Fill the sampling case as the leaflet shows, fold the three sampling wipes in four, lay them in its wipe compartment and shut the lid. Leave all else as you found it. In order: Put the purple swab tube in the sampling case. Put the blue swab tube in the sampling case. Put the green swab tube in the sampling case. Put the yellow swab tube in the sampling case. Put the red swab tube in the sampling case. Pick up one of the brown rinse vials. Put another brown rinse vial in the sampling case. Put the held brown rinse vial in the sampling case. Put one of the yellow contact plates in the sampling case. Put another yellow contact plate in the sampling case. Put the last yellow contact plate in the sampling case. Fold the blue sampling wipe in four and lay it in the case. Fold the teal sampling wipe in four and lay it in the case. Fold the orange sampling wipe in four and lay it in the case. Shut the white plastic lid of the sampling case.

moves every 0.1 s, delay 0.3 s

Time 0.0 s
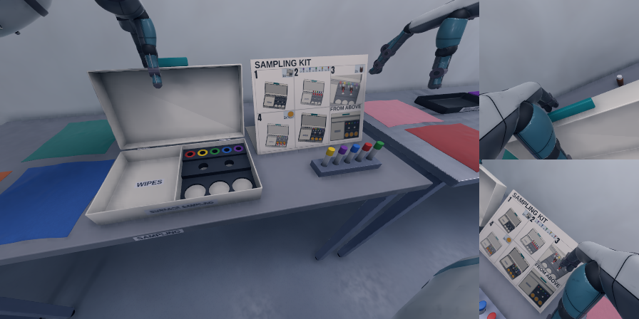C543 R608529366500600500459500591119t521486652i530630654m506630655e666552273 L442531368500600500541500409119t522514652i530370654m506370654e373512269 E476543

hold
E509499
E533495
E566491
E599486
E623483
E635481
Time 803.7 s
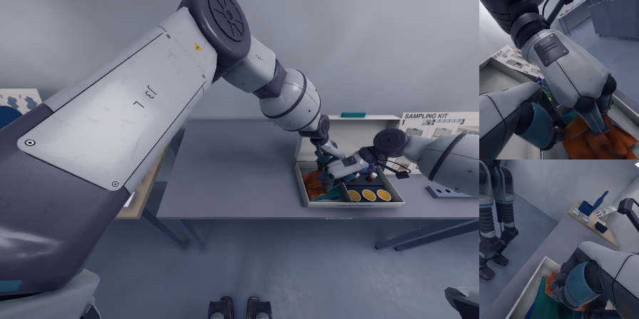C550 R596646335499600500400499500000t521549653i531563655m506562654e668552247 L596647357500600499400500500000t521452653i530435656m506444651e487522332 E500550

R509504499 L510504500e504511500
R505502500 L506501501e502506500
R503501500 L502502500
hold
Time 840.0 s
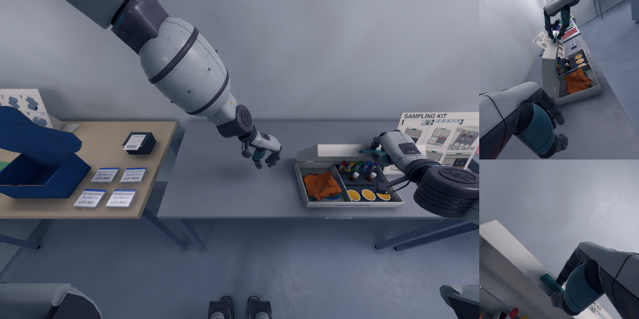C550 R620604343531577556500441581002t521542653i524574655m509554593e670535207 L524627350500600500406500466021t522463653i530421655m506422654e433482326 E500550

R501506497502500500500
hold
Ri500502500
hold
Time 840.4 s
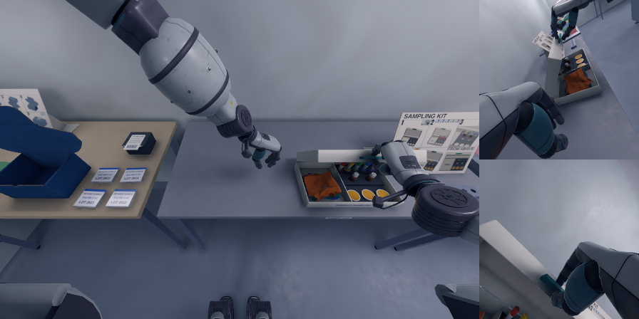C550 R620606339531573561500435576002t521542653i524574655m509554593e670535205 L524627350500600500406500466021t522463653i530421655m506422654e433482326 E500550

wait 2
R501503501500500500500
R501504499501500500500
R502506496503500500500
R502509493504500500500
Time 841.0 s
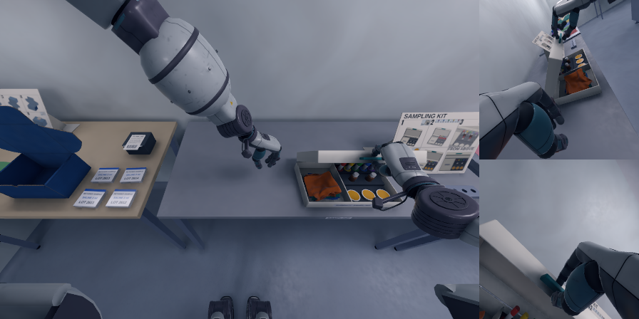C550 R620607339531572562500435576003t521542653i524575655m509554593e670535205 L524627350500600500406500466021t522463653i530421655m506422654e433482326 E500550

R502511490506500500500
R501513489507500500500
R501514489507500500500
R501514489507500500500
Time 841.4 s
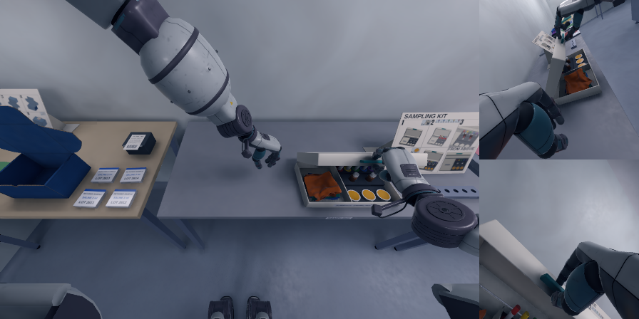C550 R620609335531568566500430572003t521542653i524575655m509554593e670534204 L524627350500600500406500466021t522463653i530421655m506422654e433482326 E500550

R501514489508501500500
R501515490508501500500
R500515490508500500500i499500500
R500516490507500500500
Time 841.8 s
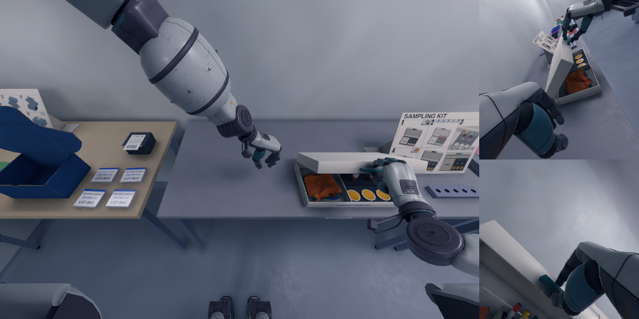C550 R620615330531560574500422563003t521541653i524575655m509554593e670536207 L524627350500600500406500466021t522463653i530421655m506422654e433482326 E500550

R501515491507500500500
R501515491508500500500t500502500
R500516492508501500500i500499500
R500516492507501500500
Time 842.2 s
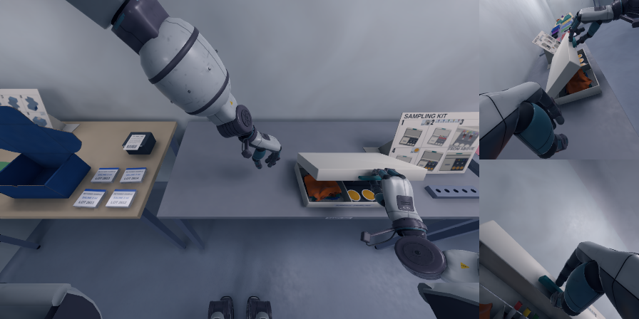C550 R620620325530551580500416554004t521541653i524575655m509554593e671540213 L524627350500600500406500466021t522463653i530421655m506422654e433482326 E500550

R500516492508500500500t500502500
R500516492508500500500
R500515494507501499500t500502500
R501512495505501499500
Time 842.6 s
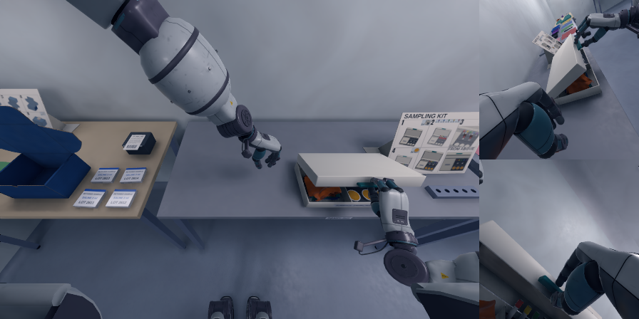C550 R620627322530541586500410543003t521541653i524574655m509554593e671547221 L524627350500600500406500466021t522463653i530421655m506422654e433482326 E500550

R500509497504500500500
R500505499503500500500t500502500
R500502499
Rt500502499
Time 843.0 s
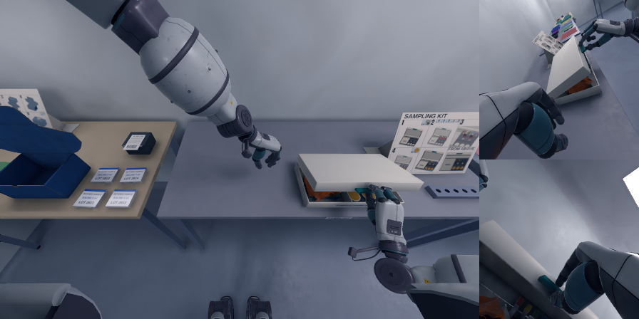C550 R620632319530534589500407536003t521541654i524574655m509554593e670553228 L524627350500600500406500466021t522463653i530421655m506422654e433482325 E500550

hold
hold
hold
R500500500t500503499
hold
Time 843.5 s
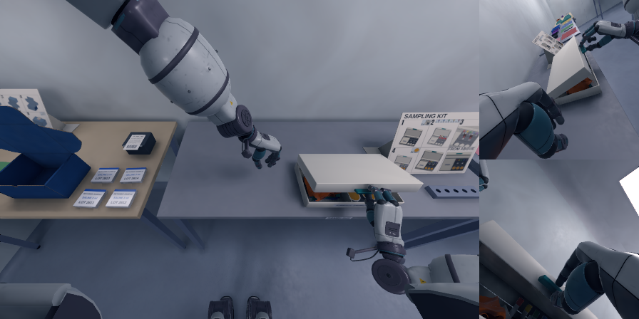C550 R620632319531533589500406535002t522542653i524574655m509554593e670554229 L524627350500600500406500466021t522463653i530421655m506422654e433482326 E500550

hold
R500503499501500500500
R499506497502500500500
R499511495503501500500
R499514494505501500500
R499516494505500500500
R500516494505500500500t500502500
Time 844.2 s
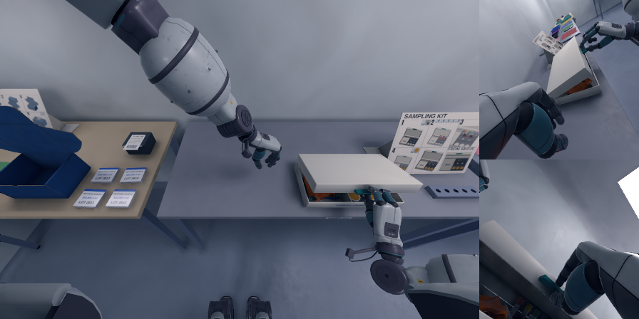C550 R620634318531531590500405533002t521542653i524574655m509554593e670557232 L524627350500600500406500466021t522463653i530421655m506422654e433482326 E500550

R500515495504501500500e495520507 L500500500
R499516496504501500500e495521506
R500516496504500500500t500502500e495519506
R500515498505500500500e494520506
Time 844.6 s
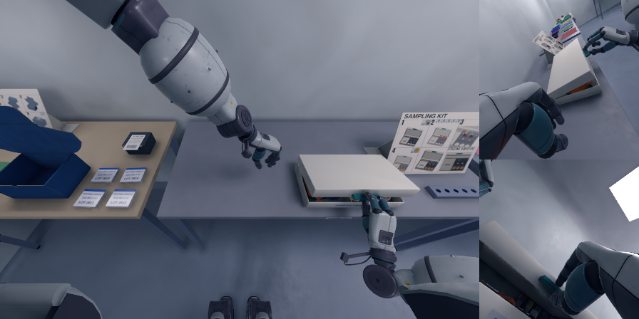C550 R620641316531524592500403525002t521542653i524574655m509554593e667565237 L524627350500600500406500466021t522463653i530421655m506422654e433482325 E500550

R500512498504500500500e495517502
R499509499502500500500e497511500
R500504499t500502499e498506499
Rt500503499
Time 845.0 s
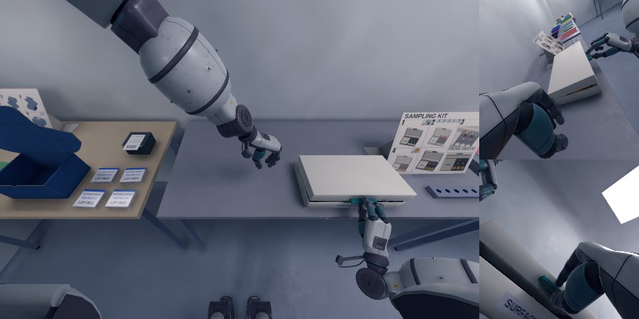C550 R620647314531518593500402519002t521541654i524574655m509554593e665573239 L524627349500600500406500466021t522463653i530421655m506422654e433482325 E500550

Rt500503498
Rt500505498
R500500500
R500501500
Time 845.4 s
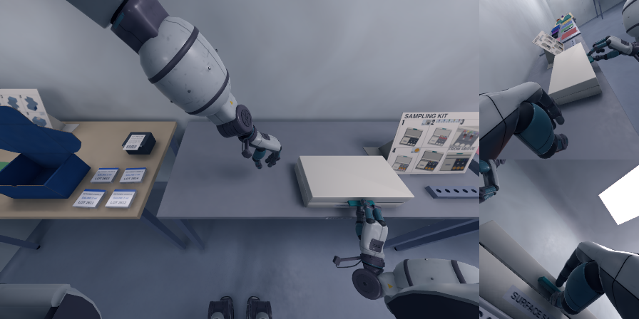C550 R620649314531517594500402518004t521540654i524574655m509554593e665575239 L524627349500600500406500466021t522463653i530421655m506422654e433482325 E500550

R500502499501500500500t500506499
R500503499e499505497
R499504499501500500500e499507495
R500504499501500500500e498507496
R500504499502500500500e498507497
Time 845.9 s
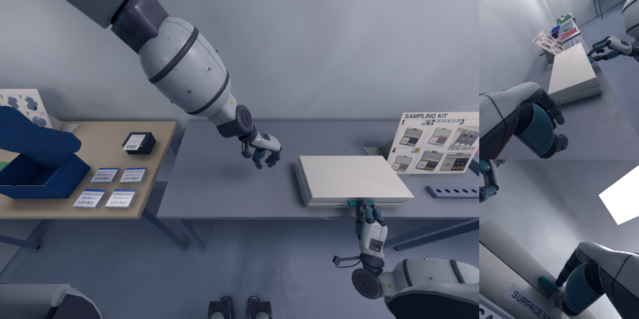C550 R620649314531516594500401517003t521541653i524574655m509554593e664576238 L524627349500600500406500466021t522463653i530421655m506422654e433482325 E500550

R500504499e498507497
R500505499501500500500t500501500e498507498
R500504500t500498501e498506498
R500505500501500500500t500497501e498507497
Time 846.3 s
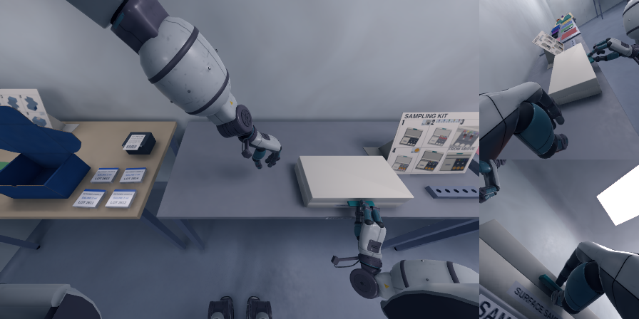C550 R620651314531514594500401514000t521545653i524575655m509554593e664579237 L524627350500600500406500466021t522463653i530421655m506422654e433482326 E500550

R500506500i501496499e498507496
R500500500t500498500
Ri501491498
R501500501500500500500i501492498
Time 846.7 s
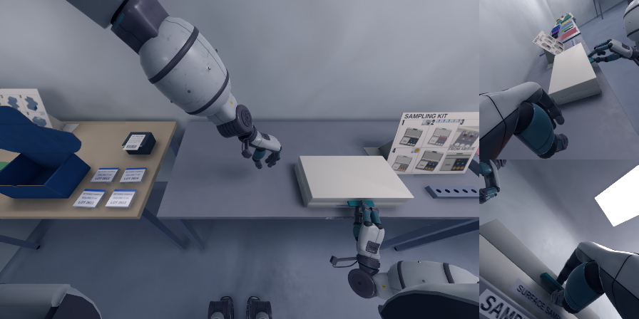C550 R620653313531512594500401513003t521543653i523580656m509554593e663581236 L524627349500600500406500466021t522463653i530421655m506422654e433482326 E500550

Ri501492498
Ri501491498
hold
Rt500499500
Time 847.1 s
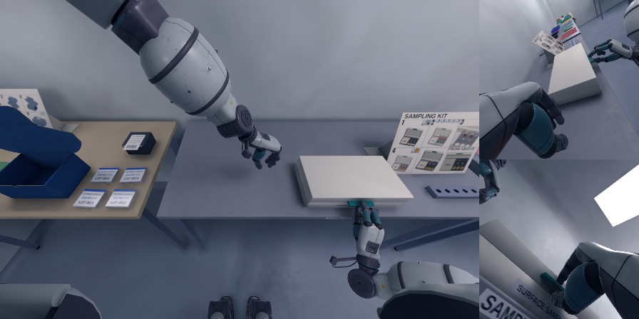C550 R620652314531512594500401512004t521542653i523578656m509554593e663581235 L524627349500600500406500466021t522463653i530421655m506422654e433482325 E500550

R500501500t500496500i501495498
R500500500t500493500i500499498
Ri500500497
R500500500i500500498
Ri500500499
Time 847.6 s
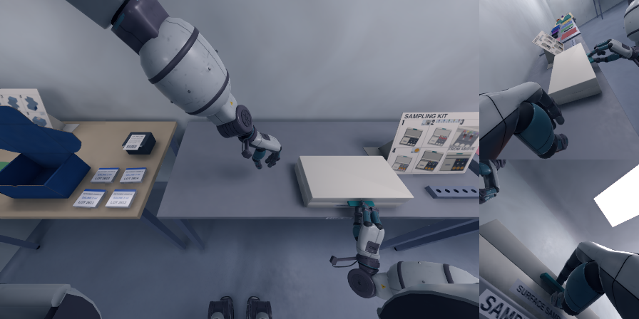C550 R620652314531512594500401512007t521539653i523577655m509554593e663581235 L524627349500600500406500466021t522463653i530421655m506422654e433482325 E500550

Ri500501500
hold
hold
R500499498i499502501 L499499499500499500500t500502500i500498500m500498500
R500499494e501500494 L496496498t500505500i500495500m500494500
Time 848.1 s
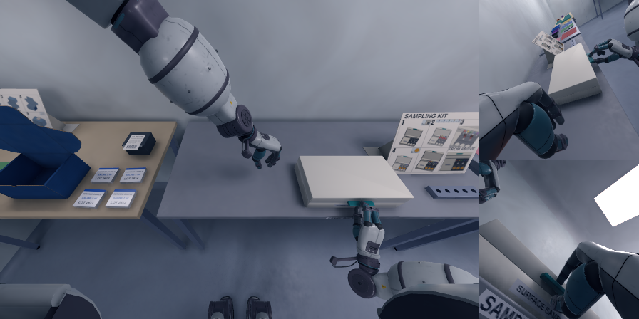C550 R620652314531512594500401512011t521535653i524579653m509554593e663581235 L524627349500600500406500466021t522463653i530421655m506422654e433482325 E500550

R500499488e501500489 L493493497500497500500t500509500i500491500m500491500e490494495
R500498483e502499486 L489490494500496500500t500511500i500489500m500489500e486493494
R500495479e503496485 L485488492500494500500t500512500i500489500m500489500e483490491
R500495476498500500500 L481489491499493501500t500512500i500489500m500489500e481489490
R501487481495500500500 L480488491499493502500t500512500i500489500m500489500e479490489
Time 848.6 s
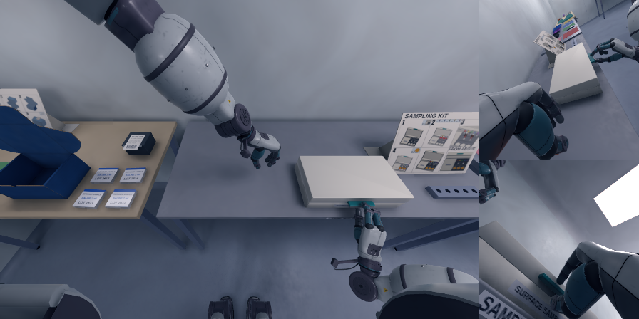C550 R620652310531512594500401513012t521535653i523581654m509554593e664580231 L522625348500600500407500463033t522469653i530415655m506415654e429479323 E500550

R502481487492500500500 L480491490498493502500t500512500i500489500m500489500e480492490
R502478492490500500500 L479492489498493502500t500511500i500489500m500489500e480491489
R502478494490500500500 L479492489499493502500t500511500i500489500m500489500e480493489
R502476495490500500500 L479490491500493502500t500511500i500488500m500489500e478493488
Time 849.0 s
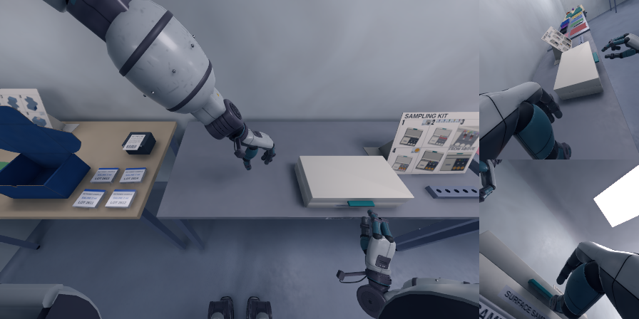C550 R620647301531517593500402518012t521535653i523581654m509554593e667572226 L514620344499600499411498454061t521483653i530401655m506401654e420476319 E500550

R502477495489500500500t500497500i499503500 L479493489499492502500t500512500i500488500m500488500e479495489
R503475497490500500500t500494500i499506500 L479491489498492501500t500512500i500489500m500488500e480494487
R504474499490500500500t500491500i499509500 L480489490499493501500t500509500i500492500e479493486
R504475500489499500500t501489500i499510500 L479494490499493502500e477497488
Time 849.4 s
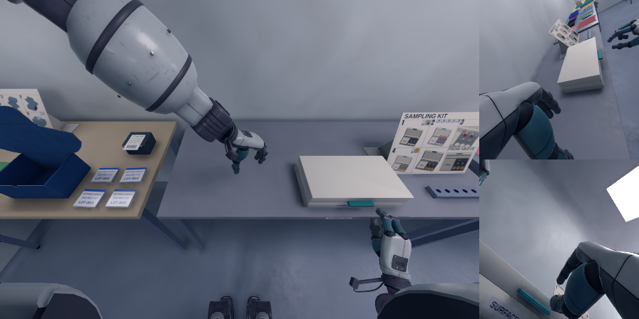C550 R621638298532532589501406534012t521535653i523581654m509554593e670554223 L505616340497600497417496444089t521496653i530387655m505387654e409474314 E500550

R504472502490499500500t500489500i499511500 L480490491499493502500e479495486
R504476502491500500500t500488500i499511500 L482492491499494502500e482496488
R503482501493500500500t500488500i500512500 L486495492499495502500e485500492
R503486502496500500500t500488500i500512500 L491496495499497501500
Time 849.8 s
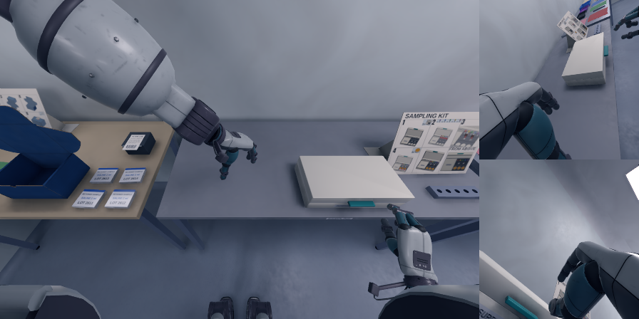C550 R623627298531546583501412548028t521525653i522591654m509554593e671533218 L495612335495600496424494435110t521507653i530377655m505377654e399472308 E500550

R502492502497500500500t500488500i500511500 L495498498499498501500
R502497501t500489500i500511500 L498499500
Rt500489500i500511500 L500499500
Rt500489500i500511500
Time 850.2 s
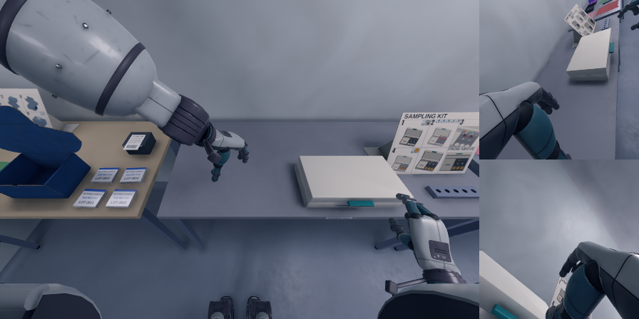C550 R624620299532554578501418557049t521511653i521606655m509554593e670522216 L490610333494600494429492430110t521507653i530377655m505377654e394472305 E500550

Rt500491500i500509500
hold
Ri500501500
hold
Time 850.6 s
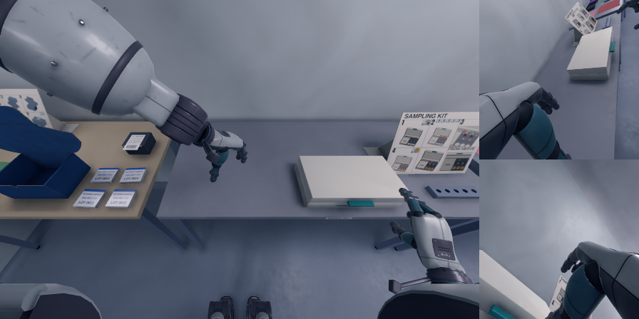C550 R624620299531555578501418557070t521497653i521620655m509554593e669521216 L489609332493600494429491430110t521507653i530377655m505377654e394471305 E500550

hold
hold
hold
hold
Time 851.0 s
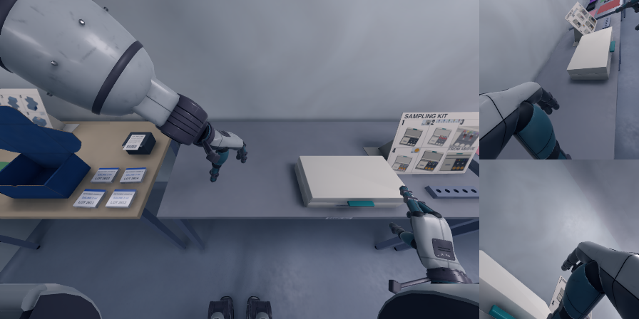C550 R624620299531555578501418557075t521493653i521623655m509554593e669521216 L489609332494600494429491430110t521507653i530377655m505377654e394471305 E500550

hold
hold
hold
hold
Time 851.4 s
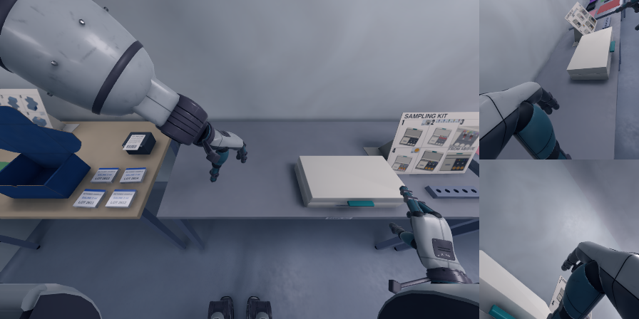C550 R624620299531555578501418557075t521493653i521623655m509554593e669521216 L489609332493600494429491430110t521507653i530377655m505377654e394471305 E500550

hold
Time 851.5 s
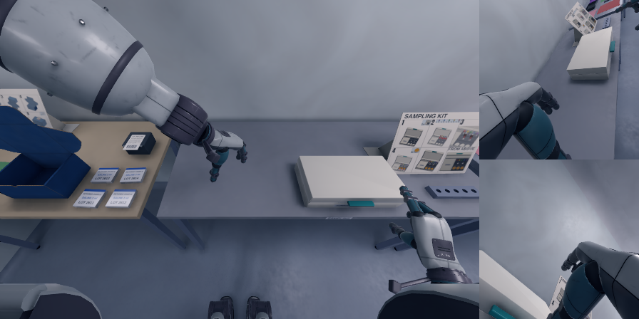C550 R624620299531555578501418557075t521493653i521623655m509554593e670521216 L489609332493600494429491430110t521507653i530377655m505377654e394471305 E500550

hold
hold
hold
hold
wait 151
done
